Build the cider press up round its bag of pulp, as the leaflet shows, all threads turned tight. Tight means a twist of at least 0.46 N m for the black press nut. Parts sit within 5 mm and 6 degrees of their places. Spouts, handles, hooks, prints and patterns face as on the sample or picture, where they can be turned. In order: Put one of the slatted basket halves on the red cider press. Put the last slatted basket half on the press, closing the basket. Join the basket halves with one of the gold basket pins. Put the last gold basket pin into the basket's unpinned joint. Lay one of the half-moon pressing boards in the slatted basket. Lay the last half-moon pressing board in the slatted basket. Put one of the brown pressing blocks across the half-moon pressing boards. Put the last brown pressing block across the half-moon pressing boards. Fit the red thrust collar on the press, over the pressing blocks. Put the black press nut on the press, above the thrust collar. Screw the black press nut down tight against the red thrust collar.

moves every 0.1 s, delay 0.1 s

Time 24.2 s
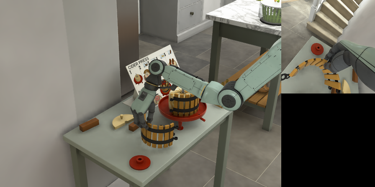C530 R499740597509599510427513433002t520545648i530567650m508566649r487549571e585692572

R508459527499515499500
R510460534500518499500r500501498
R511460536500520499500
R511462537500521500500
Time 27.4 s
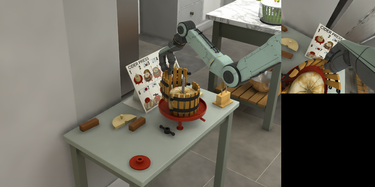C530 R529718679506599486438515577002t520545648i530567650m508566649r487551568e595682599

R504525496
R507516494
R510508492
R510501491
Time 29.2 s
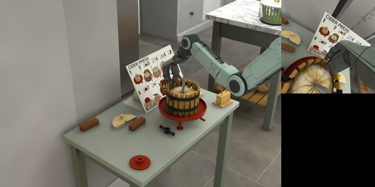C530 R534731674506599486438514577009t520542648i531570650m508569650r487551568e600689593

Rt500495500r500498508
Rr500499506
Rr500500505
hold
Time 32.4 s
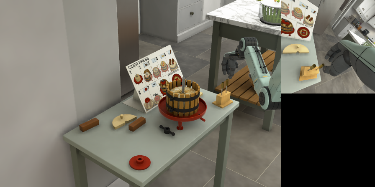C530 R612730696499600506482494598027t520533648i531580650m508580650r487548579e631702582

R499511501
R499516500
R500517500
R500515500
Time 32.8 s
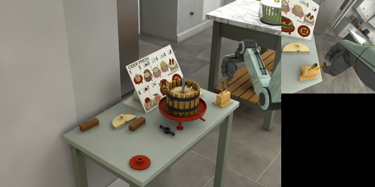C530 R611734696499600506482494598027t520533648i531580650m508580650r487548579e631702581

R500511500500500500500
R500508500
hold
R500501500
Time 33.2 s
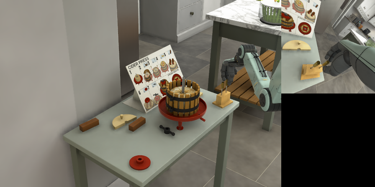C530 R611740696499600506482494598027t520533648i531580650m508580650r487548579e631702580

Rt500502500i500499500m500498500
Rt500505500i500496500m500495500
hold
Rt500504500i500495500m500495500
Rt500504500i500495500m500495500
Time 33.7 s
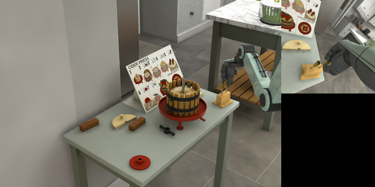C530 R611740696499600506482494598020t520537649i531577650m508576650r487548579e631702580

Ri500495500m500495500
Rt500504500i500495500m500495500
Rt500504500i500495500m500495500
Ri500495500m500495500
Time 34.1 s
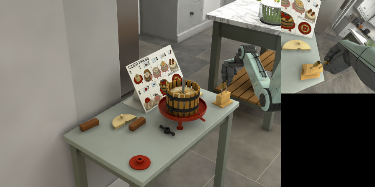C530 R611740696499600506482494598011t520541649i531571650m508570650r487548579e631702580

Rt500499500i500499500m500495500
Rm500498500
Rt500505499i499497499m500499499
Rt500508498r500500497
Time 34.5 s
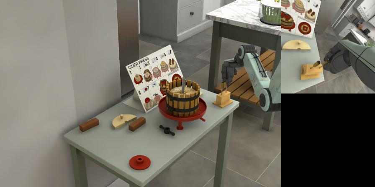C530 R611740696499600506482494598008t520540649i531569650m508565650r487548579e631702580

R500499500t500507498r500500496
R500497500
R500492500t501504499i500496499m500498499r500500497
R500487500r500501497
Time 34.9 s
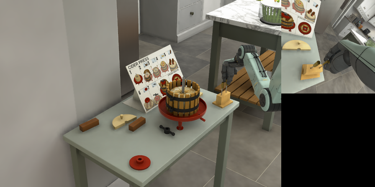C530 R611740696499600506482494598006t519543648i531569650m508566650r487548576e631702580

R500477500
R500468500t501506499r500501498
R500464500r500501498
R500466500t501507498i499496498m500498499r500501498
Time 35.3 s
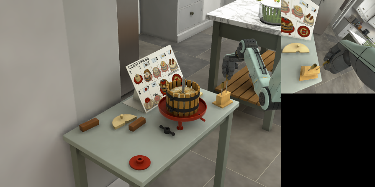C530 R612730696499600506482494598005t519542649i531568650m508566650r487549573e631701582

R500474500i499495498r500501498
R500483500r500501498
R500493500
hold
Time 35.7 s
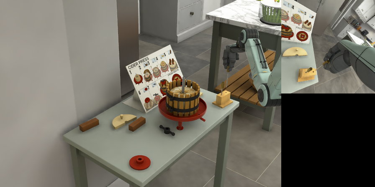C530 R612720696499600506482494598005t520543648i532568650m508566649r487550571e630700586

hold
R499494500
R499488500
R497479499500499500500
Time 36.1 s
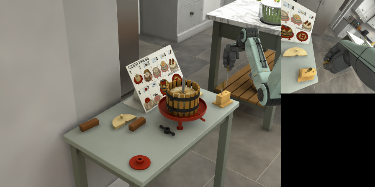C530 R612718696499600506482494598004t520543648i532568650m508565649r487551570e630699587

R493472497500498500500
R484468493500496500500
R475468489500494500500
R465475485500491500500
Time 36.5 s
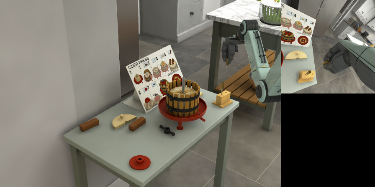C530 R608707695498600506479493597004t520543648i532568650m508565649r487551570e629697591

R458482481500488500500
R454489480500487500500
R453492480500487500500
R453493479500488500500
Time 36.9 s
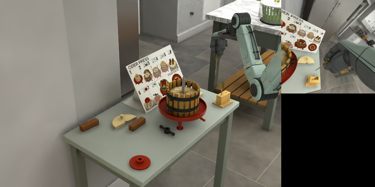C530 R590698688498600507463493593004t519543648i532568650m508565649r487551570e623696592

R454494479500488500500
R459495482500489500500
R466495485500490501500t502506498i498494498
R476496490500493501500
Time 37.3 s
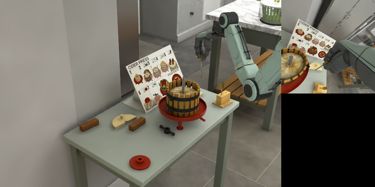C530 R570695680498600507447493585004t519543648i532568650m508565649r487551570e616695591

R486497494500496501500
R494499497
hold
hold
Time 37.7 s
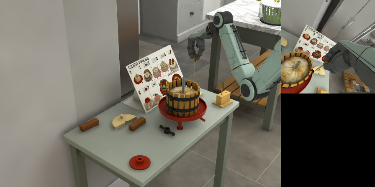C530 R563694677497600507441493581005t520543648i531568650m508565649r487551570e613695591

hold
R500502500
R500506500
R500510500
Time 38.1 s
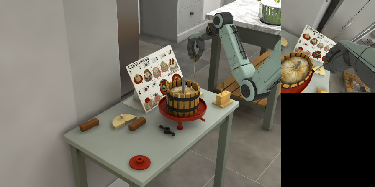C530 R563695677496600507441492581005t520543648i531568650m508565649r487551570e613695591

R501512500
R501511500
R500509500
R500507499
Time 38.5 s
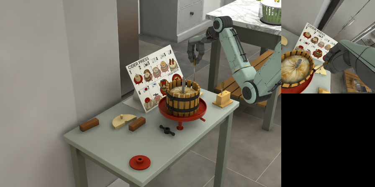C530 R563700677496600507441492581005t520543648i531568650m508565649r487551570e614696588

R500506499
R500506500
R500505500
R500503500m500499500
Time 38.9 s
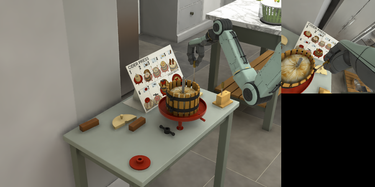C530 R563703677496600507441492581005t520543648i531568650m508565649r487551570e615697587

hold
hold
hold
R500505500t502511497i498492497m500498499
R500512500t503513497i498491497m500497499r500500499
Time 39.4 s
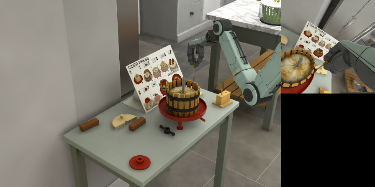C530 R563703677496600507441492581005t520543648i531568650m508565650r487551570e615697587

R500521500r500501498
R500526499t503513496
R500524499
R500519500
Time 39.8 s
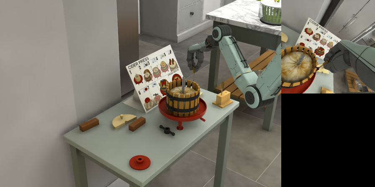C530 R563712677496600506441493581004t520544649i531568650m508565650r487552568e617699583

R500515500501500501500
R500514500
R501513500
R500512500
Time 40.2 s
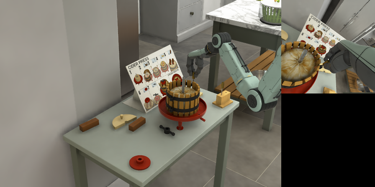C530 R563719677495600507441492581003t520544648i531569650m508565650r487552568e618701580

R500511500
R500510499
R500506499
hold
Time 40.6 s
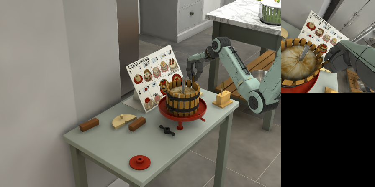C530 R563724677495600507441492581003t520544648i531569650m508565650r487552568e619702578

hold
Rt502509498i498492498
Rt500503499i499497499m500499499
Rt500499500i500501500m500501500
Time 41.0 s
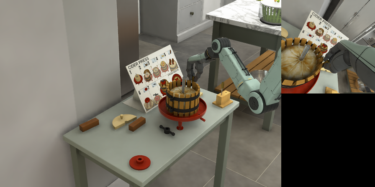C530 R563725676495600507441491581003t520544648i531569650m508565650r487552568e619702578

hold
Ri500501500m500502500
Rt500499500i500501500
Rt500497500i500503500m500504500
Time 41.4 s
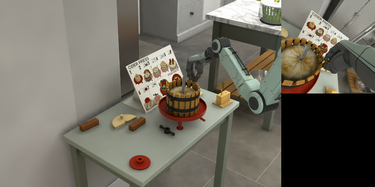C530 R563725676495600507441491581007t520542649i531570651m508566650r487552568e619702578

Rt500493499i500507499m500510500r500499503
Rt500491499i500508499m500511500r500499506
Rt500494500i500505499r500499506
Rt500498500i500502500m500503500r500499507
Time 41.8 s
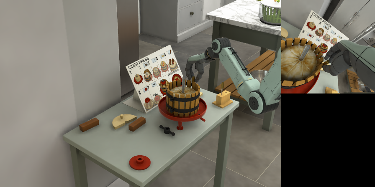C530 R563725676495600507441491581020t520536648i531576650m508575649r487551570e619702578

Rr500499505
R500499500t500501500r500498505
R500495500
R501489501t500499500i500501500m500502500
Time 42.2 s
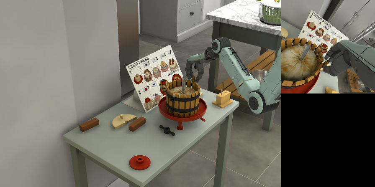C530 R563725676495600507441491581025t520534648i531578650m508578649r487549579e619702578

R503481501500501500500
R508479502499502500500
R522490507499507500500
R536505513500511500500
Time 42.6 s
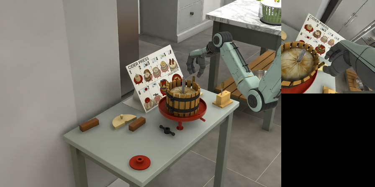C530 R564718677495600507443492581027t520533648i531579650m508580649r487548579e618701580

R544513515500513500500
R547516515500514500500
R546517515500515501500
R545517514500515501500
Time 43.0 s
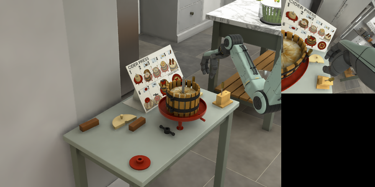C530 R585723683496600507462492592027t520533648i531579650m508580649r487548579e624703578

R540515513499513500500
R534512511500511499500
R524508508500507499500
R514505504500504500500
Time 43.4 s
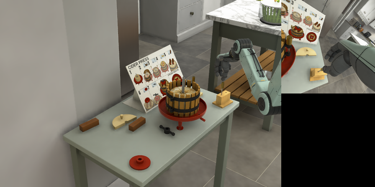C530 R602729688496600507479492597027t520533648i531579650m508580649r487548579e628704576

R506502502500502500500
R501501500
hold
hold
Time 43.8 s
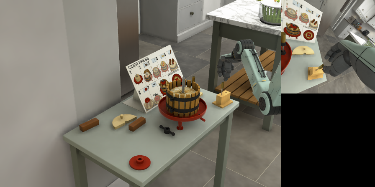C530 R604730689496600507482492598027t520533648i531579650m508580649r487548579e629704576

R500503500
R500507500
R500512500
R499515500
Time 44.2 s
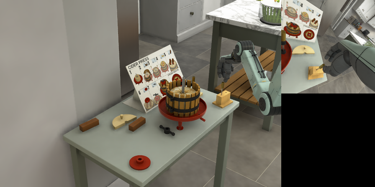C530 R604731689497600507482492598027t520533648i531579650m508580649r487548579e629704576

R499517500
R500515500
R500512500
R500508500
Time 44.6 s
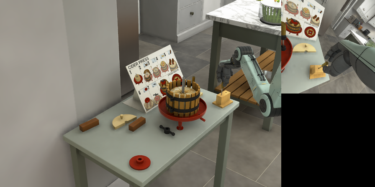C530 R604739689497600507482492598027t520533648i531579650m508580649r487548579e629705574

hold
R500501499
Ri500499500m500499500
Rt500503500i500495500m500496500
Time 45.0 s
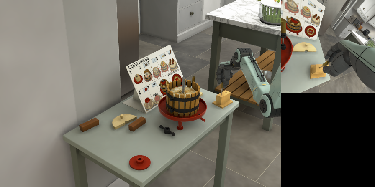C530 R604740689497600507482492598027t520533648i531579650m508580649r487548579e630705573

hold
Ri500495500m500496500
Rt500503500i499495500m500496500
Ri500495500m500496500
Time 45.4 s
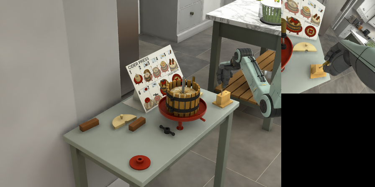C530 R604740689497600507482492598020t520536648i531574650m508576649r487548579e630705573

Ri500495500m500496500
Rt499503500i500495500m500496500
Ri500495500m500496500
Rt500503500i500495500m500496500
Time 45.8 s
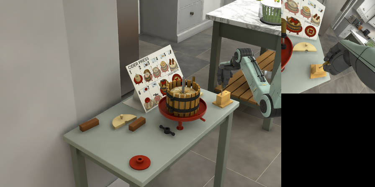C530 R604740689497600507482492598012t520538648i531568650m508571650r487548579e630705573

Rt500499500i500498500m500495500
Ri499500499m500495500
Rm500495500
Rt501503500i499497500m500501500
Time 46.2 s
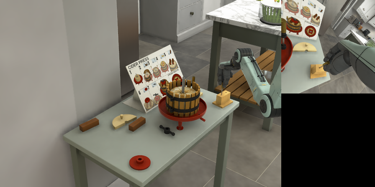C530 R604740689497600507482492598008t519538648i531566650m508565650r487548579e630705573

Rt501507499i500495500m500500499r500500498
Rt500506499i500496499m500501499r500500496
Rt500505499i500495498m500498499
R500499500r500500496
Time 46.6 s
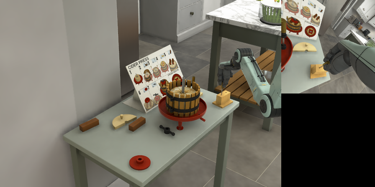C530 R604740689497600507482492598006t519540648i531565650m508566649r487548577e630705573

R500497500i499497499r500501497
R500492500
R500487500
R500477501
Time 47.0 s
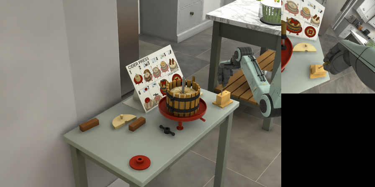C530 R604738689497600507482492598006t519540648i531564650m508565649r487549573e630705573

R500468500t501505499r500501499
R500464500t501506499i499497499m500498499r500501498
R500466500i499496499
R500474500t501506498m500497499r500500498
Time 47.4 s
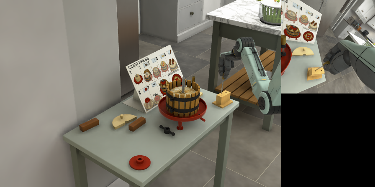C530 R604725689497600508482492598005t519540649i531564650m508565649r487550572e629704577

R500483500
R500493500r500501498
hold
R500499500
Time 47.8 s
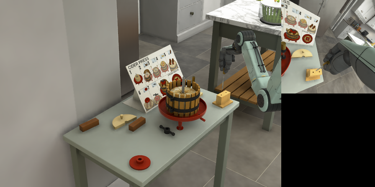C530 R604719689497600507482492598005t519540648i531564650m508565650r487551570e629702580

hold
hold
hold
R496497498
R491493494500498500500
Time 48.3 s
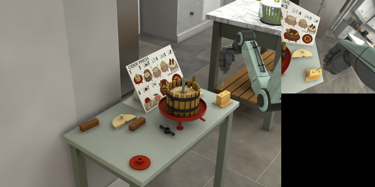C530 R604718689497600507482492598005t519540648i531564650m508565650r487551569e629702580

R484487489500495499500
R478482484500494500500
R472476480500492500500
R468473477500491500500
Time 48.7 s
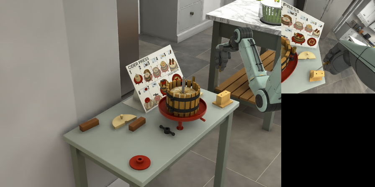C530 R596712683496600507475492596005t519540648i531564650m508565650r487551569e627702580

R466471476500490500500
R465471476499490500500
R465471476499490500500
R465472476500490500500
